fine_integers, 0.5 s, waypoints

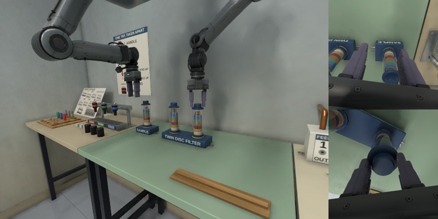R 337 -46 1000, 0 0 -100, 58 -82 0, 47. L 218 274 1051, 0 0 -100, 14 99 0, 53. Base. Camera -367 -381 1130, 78 60 -19, 60 -80 -4
33662,-4601,100046,29910,9520,62,4690,21821,27395,105144,-2258,-31317,-17,5269,0,0,0

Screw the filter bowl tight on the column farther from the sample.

33695,-4566,100148,20506,23796,-23,4690,21831,27394,105188,-2259,-31319,-20,5268,-23,11,1
